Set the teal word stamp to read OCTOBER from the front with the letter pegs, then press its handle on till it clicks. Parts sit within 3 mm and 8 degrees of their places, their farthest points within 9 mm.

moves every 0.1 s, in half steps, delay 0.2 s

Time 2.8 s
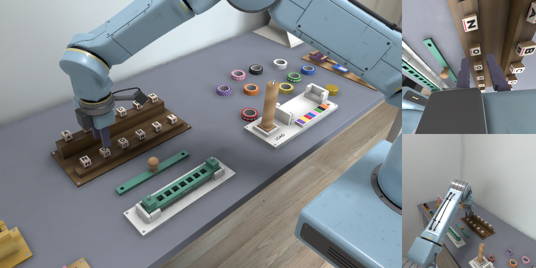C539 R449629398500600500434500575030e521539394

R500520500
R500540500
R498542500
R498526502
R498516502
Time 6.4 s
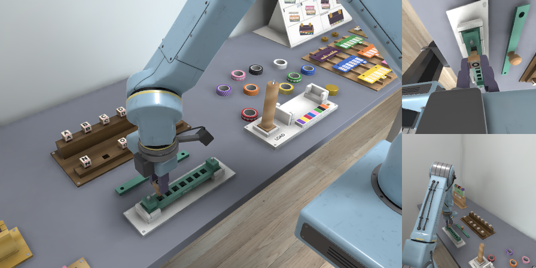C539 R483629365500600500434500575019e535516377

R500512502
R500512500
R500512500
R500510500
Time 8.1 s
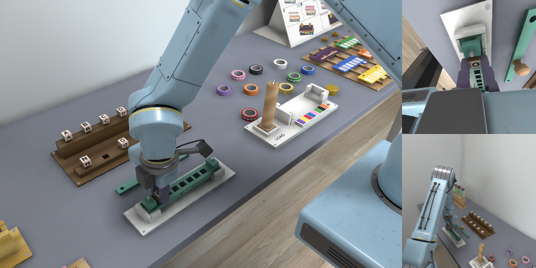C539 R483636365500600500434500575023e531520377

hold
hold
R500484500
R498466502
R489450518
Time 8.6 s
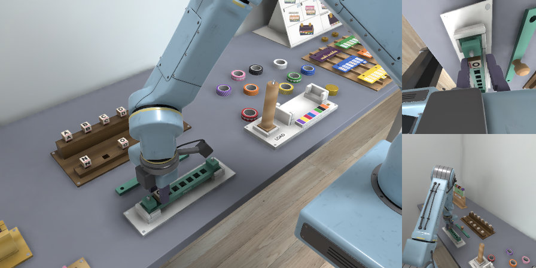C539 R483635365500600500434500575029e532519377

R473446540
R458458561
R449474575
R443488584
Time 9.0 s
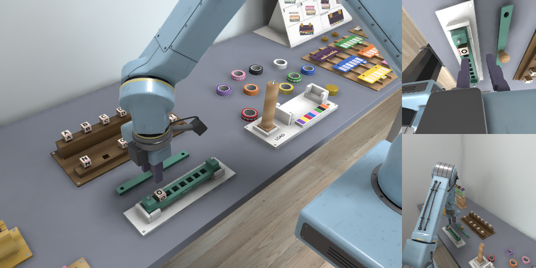C539 R478625373500600500433500575029e535516382

R441496586
R443502584
R443502584
R443500584
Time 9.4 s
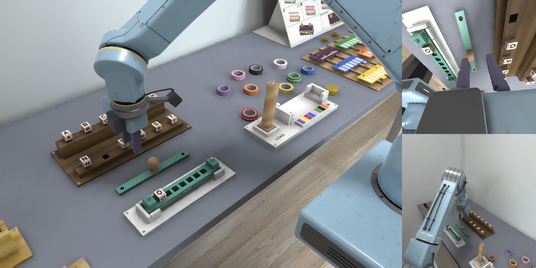C539 R467623389500600500434500575029e532521390

R443502584
R444504584
R448506579
R457506563
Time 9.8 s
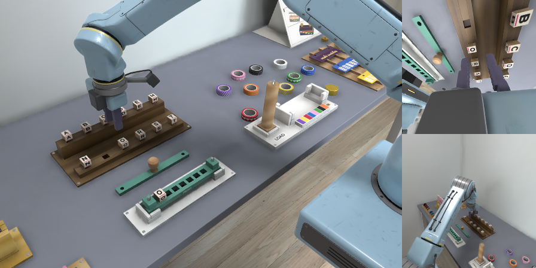C539 R454623408500600500434500575029e526533398

R468510545
R484512521
R495510505
R500504500
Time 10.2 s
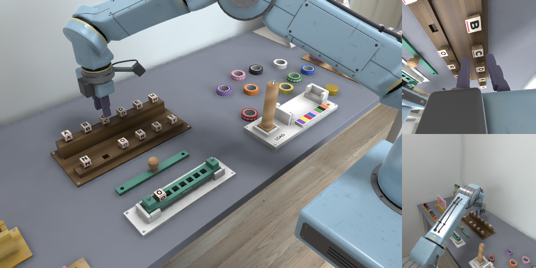C539 R445625420500600500434500575029e521546404

R500502498
hold
hold
R500500500
hold
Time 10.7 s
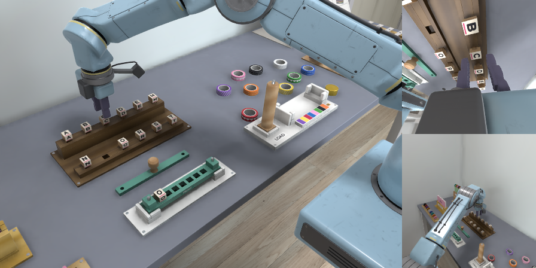C539 R445626421500600500434500575029e520548404

hold
R500510500
R498518500
R498524502
R498522502498498500500
R498514502
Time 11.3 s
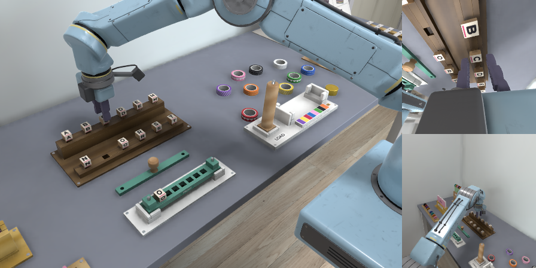C539 R445629421500600500434500575029e520549405

R498508502500500500471
R498502500
hold
R500498500
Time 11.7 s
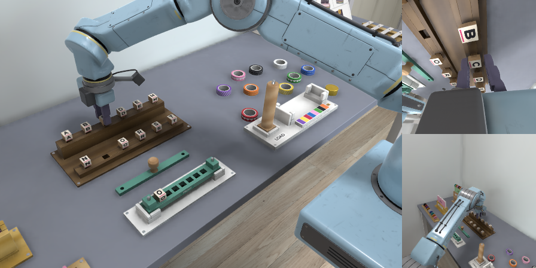C539 R444632421500600500433500575020e519552405

hold
hold
hold
R500480500
R504464497
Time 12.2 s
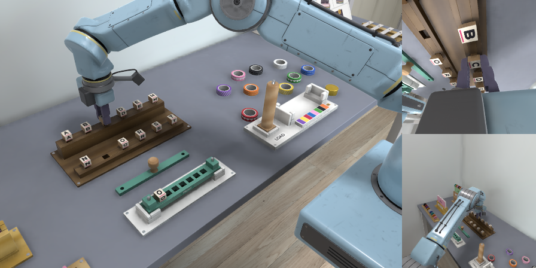C539 R444631421500600500433500575019e519551405

R515464481
R529476462
R546484441
R558490428
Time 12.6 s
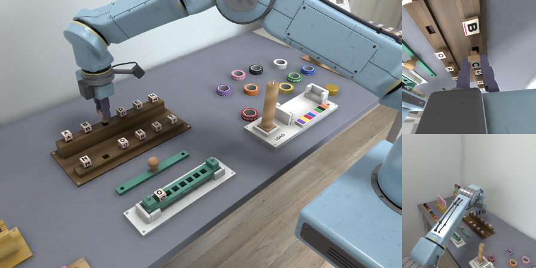C539 R446626420500600500433500575019e521546404

R563494421
R564498421
R566500418
R564500419
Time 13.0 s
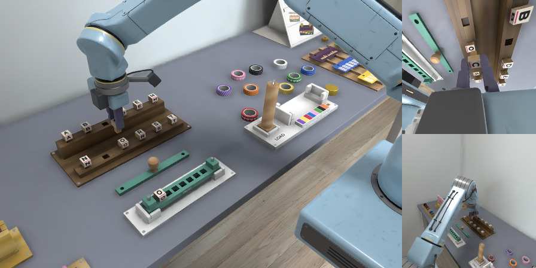C539 R457623405500600500433500574019e528531398

R563500421
R564500419
R563504421
R557510426
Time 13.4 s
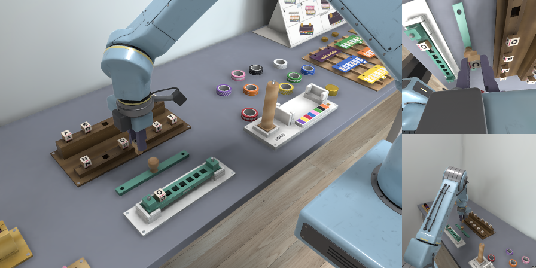C539 R474623385500600500433500574019e536517388

R546516441
R531520460
R517524481
R505524495
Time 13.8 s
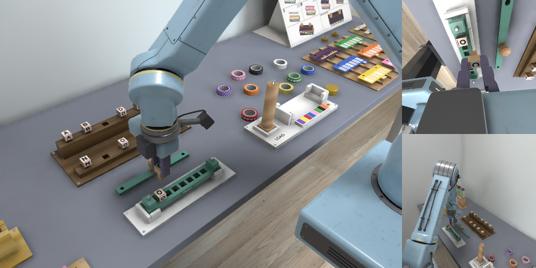C539 R485625371500600500433500574019e538513381

R500516500
hold
hold
hold
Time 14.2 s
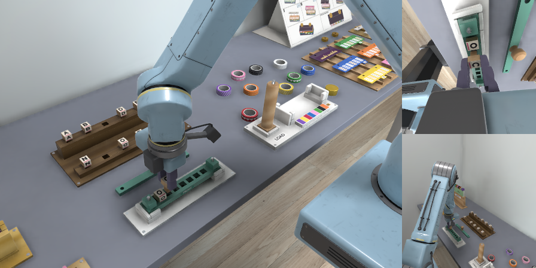C539 R487630368500600500433500574019e536515380

hold
R500502500
R500506500
R498510500
R498510500
R500510500
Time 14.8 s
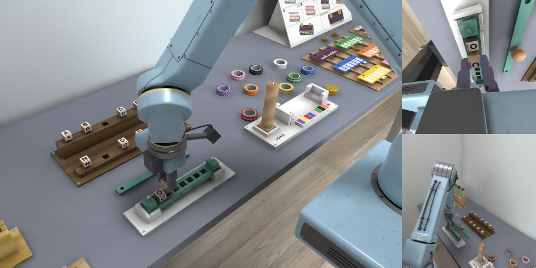C539 R487631368500600500433500574019e536516380

R502512500
R500512500
R500512500
R500510500
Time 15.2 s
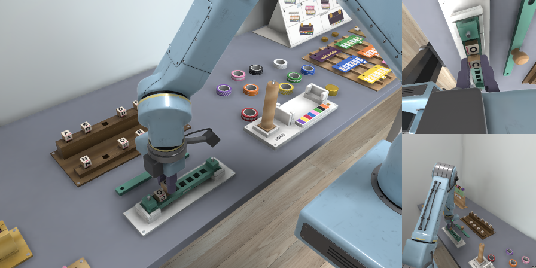C539 R487633368500600500433500574019e534517380

R500510500
R500510500
R500508500
hold
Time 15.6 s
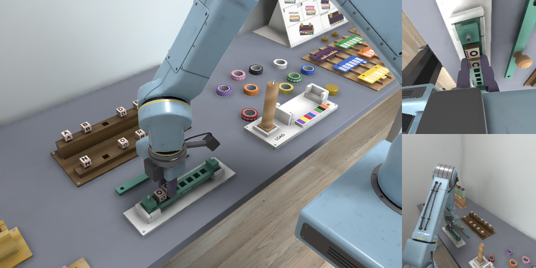C539 R487636368500600500433500574019e533518380

hold
R500500500500500500510
hold
hold
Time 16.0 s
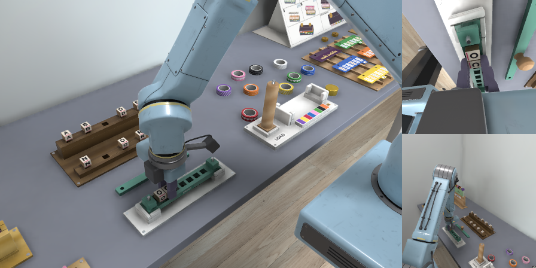C539 R487636368500600500433500574019e533519379

hold
hold
hold
R500484500
R501468504
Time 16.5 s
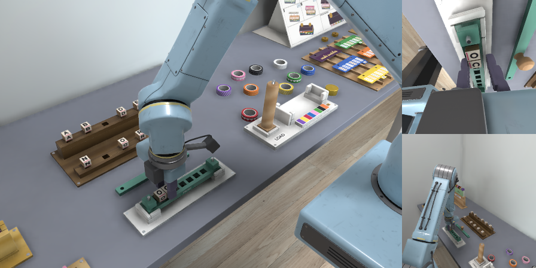C539 R487636368500600500433500574029e533519379

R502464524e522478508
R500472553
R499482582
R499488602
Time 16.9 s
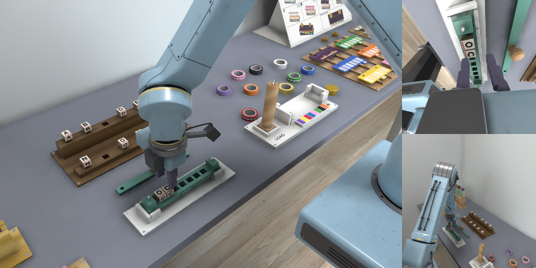C539 R487630374500600500433500574029e537515382

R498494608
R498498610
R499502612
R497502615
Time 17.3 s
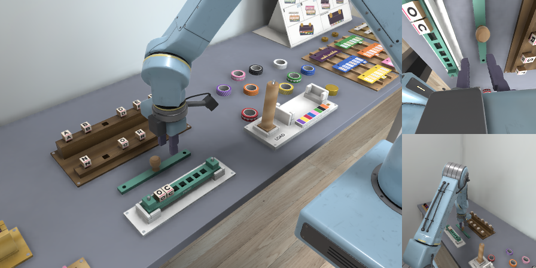C539 R486628397500600499433500574029e540516396

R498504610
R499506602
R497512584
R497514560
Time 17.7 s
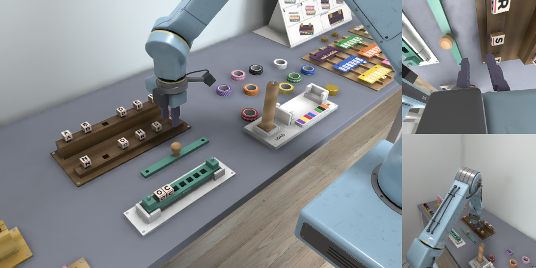C539 R486629419500600500433500574029e542519407

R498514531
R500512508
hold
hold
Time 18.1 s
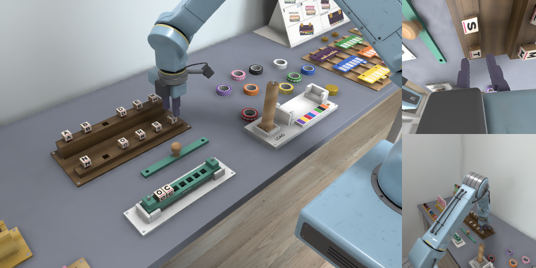C539 R485632430500600500433500574029e542524415

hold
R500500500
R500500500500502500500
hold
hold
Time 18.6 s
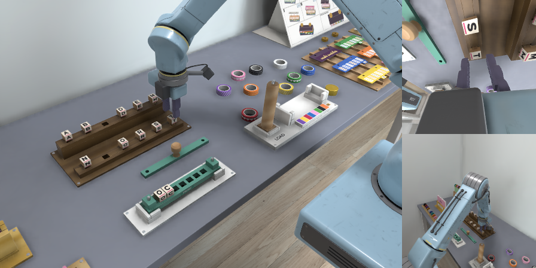C539 R485632430500600500433500574029e542524415

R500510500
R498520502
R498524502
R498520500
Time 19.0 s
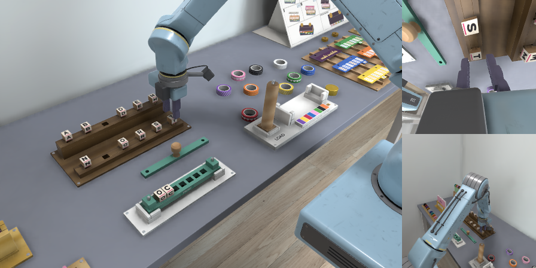C539 R485634430500600500434500575029e541525415

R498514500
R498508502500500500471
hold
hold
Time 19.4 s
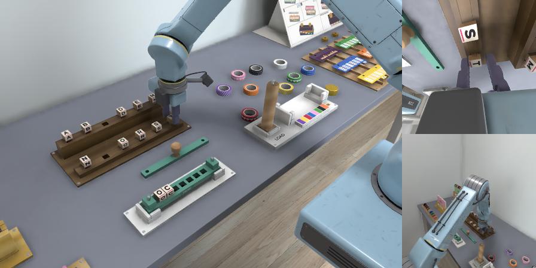C539 R485637430500600500434500575027e539528416

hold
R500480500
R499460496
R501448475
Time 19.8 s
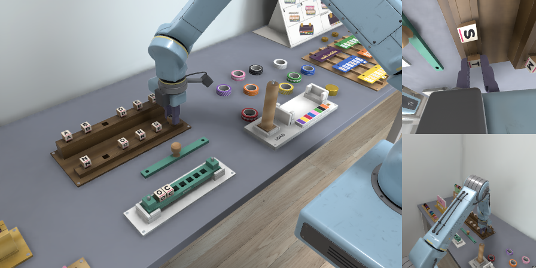C539 R485636430500600500434500575019e540527416

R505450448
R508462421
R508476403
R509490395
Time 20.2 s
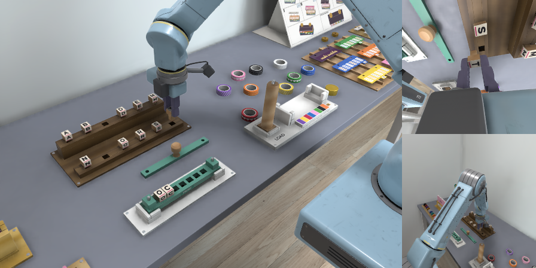C539 R485626422500600500434500575019e543520411

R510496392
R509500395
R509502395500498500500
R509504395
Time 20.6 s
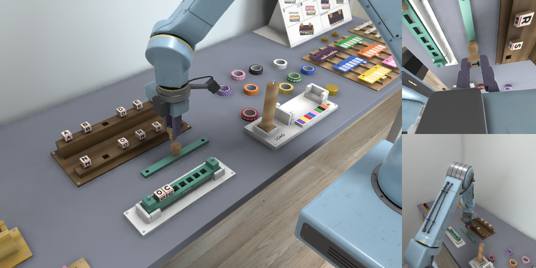C539 R488624396500600500434500575019e543513395

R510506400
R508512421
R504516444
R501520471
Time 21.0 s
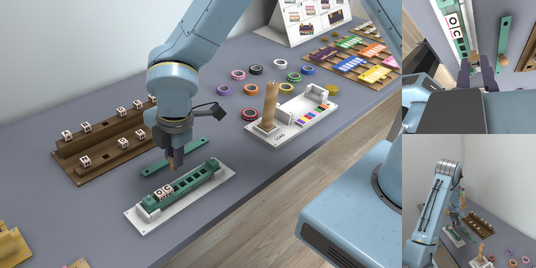C539 R490626375500600500433500574019e541511383

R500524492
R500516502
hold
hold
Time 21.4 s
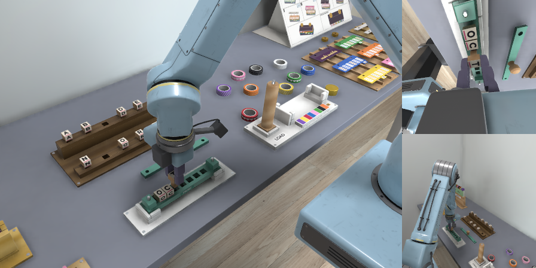C539 R490630372500600500433500574019e538513381

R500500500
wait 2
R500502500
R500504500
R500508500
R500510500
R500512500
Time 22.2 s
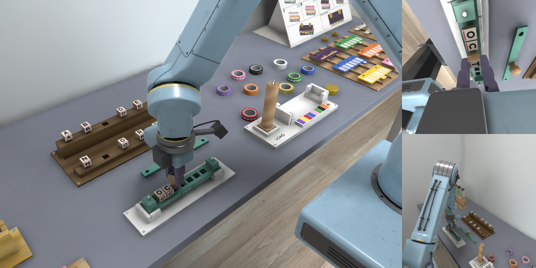C539 R490631372500600500433500574019e538514381

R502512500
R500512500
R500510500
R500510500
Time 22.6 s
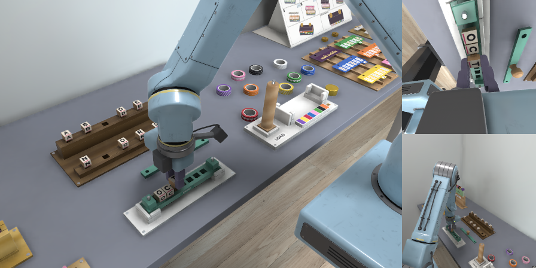C539 R491633372500600500433500574019e536515381

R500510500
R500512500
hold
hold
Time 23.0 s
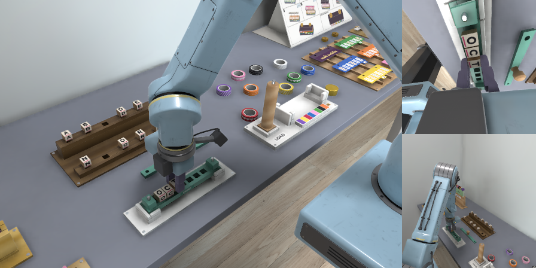C539 R490636372500600500433500574019e535517381

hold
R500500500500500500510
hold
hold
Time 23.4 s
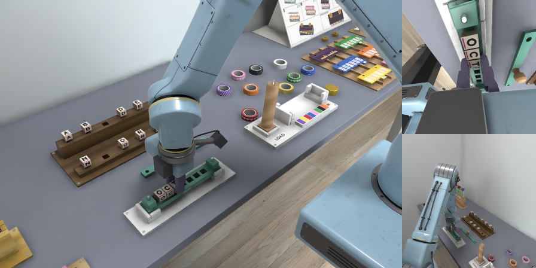C539 R490636372500600500433500574019e534517381

hold
hold
hold
R500484500
R498468502
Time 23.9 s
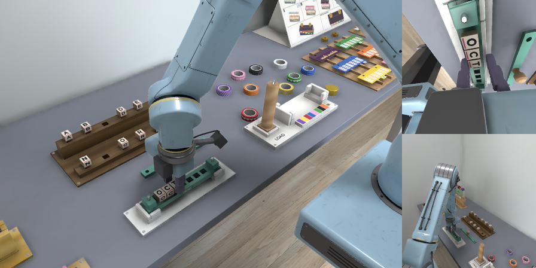C539 R490636372500600500433500574029e534517381

R485466517
R464474537
R446482557
R434488571
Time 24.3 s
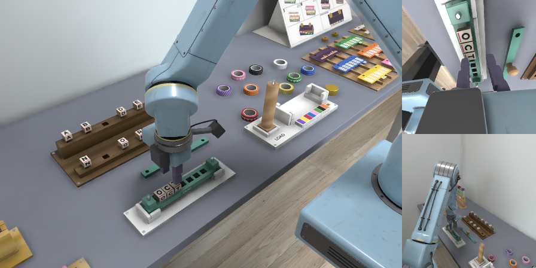C539 R488630374500600500433500574029e537515382

R429496576
R429500576
R427504577
R432508574
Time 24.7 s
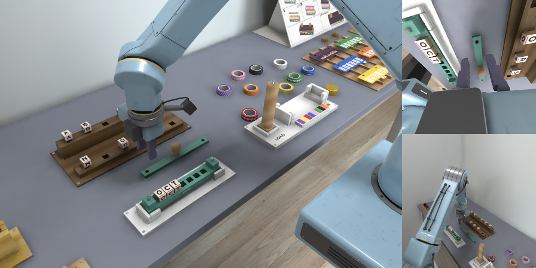C539 R473628390500600500433500574029e534520391

R444512559
R461514542
R480514522
R493512507
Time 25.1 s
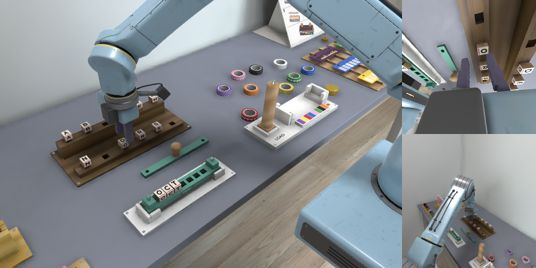C539 R460630404500600500433500574029e527532399

hold
R500502498
R500500500
hold
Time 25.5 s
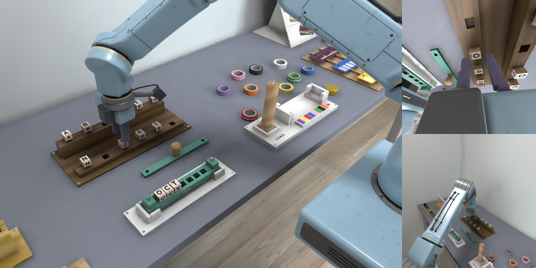C539 R458632406500600500433500574029e525535400

hold
R500510500
R500520500
R500524500
R500520502
R498516502
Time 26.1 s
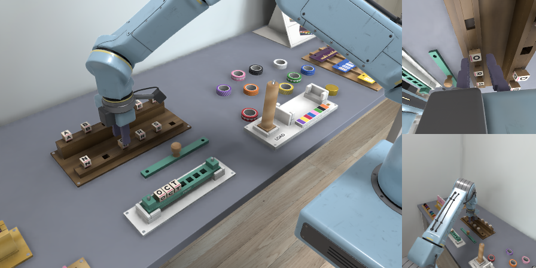C539 R458635406500600500433500574029e525537401

R496508503500500500471
hold
hold
hold
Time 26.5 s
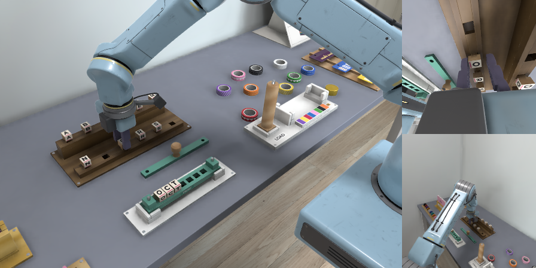C539 R458637406500600500433500574027e524539401

hold
hold
hold
R500480500
